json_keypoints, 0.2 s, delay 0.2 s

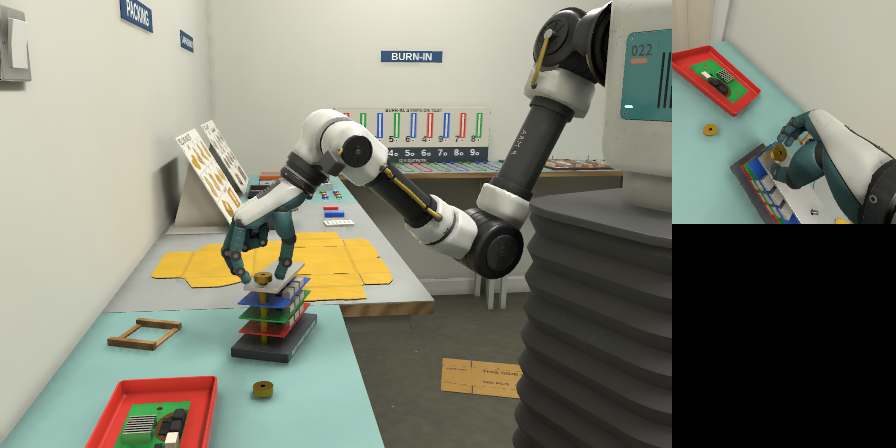R 501 -282 930, 0 -1 -100, 97 -22 0, 35, tips 14 22 124, 24 71 125, 6 72 125, -10 41 62, -22 40 56. Base. Camera 757 500 1190, -42 -88 -22, -90 43 0
{"arm": {"points": [500.3, -281.1, 1050.4, 473.8, -275.6, 930.3, 527.4, -287.9, 930.5], "thumb": [14.3, 21.5, 124.1], "index": [23.7, 71.2, 125.0], "middle": [6.4, 71.9, 124.9], "ring": [-10.0, 40.5, 62.0], "little": [-21.6, 40.3, 56.4]}, "base": [0.0, 0.0, 0.000]}

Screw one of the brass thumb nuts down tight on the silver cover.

{"arm": {"points": [499.9, -282.7, 1051.1, 477.3, -298.6, 931.0, 522.0, -265.8, 931.1], "thumb": [14.4, 21.8, 124.1], "index": [23.7, 71.1, 124.9], "middle": [6.5, 72.0, 124.8], "ring": [-10.0, 40.6, 64.8], "little": [-21.8, 40.0, 58.8]}, "base": [0.0, 0.1, 0.000]}
